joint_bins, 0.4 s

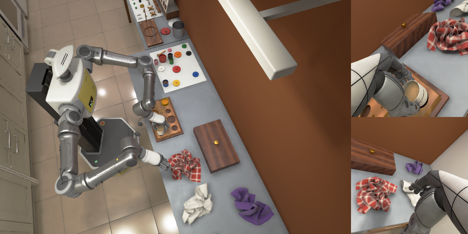R joints 46 93 -25 102 -102 79 -141, 577 -458 1116, 0 0 -100, 97 -26 0, 104, tips 9 -10 133, 25 112 135, 7 113 135, -11 113 131. L joints 78 15 -65 90 -139 87 -94, 571 -176 918, -1 -14 -99, -100 4 0, 40, tips 14 -21 134, 26 -78 135, 7 -77 135, -11 -46 60. Torso joints 692. Base. Camera 723 -833 2366, -3 46 -89, 100 1 -3

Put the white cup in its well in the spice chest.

128 128 128 128 128 128 128 255 128 128 128 128 128 128 128 128 128 128 128 128 127 128 127 127 129 127 127 62 128 128 128 128 128 128 128 128 128 128 128 128 128 128 128 128
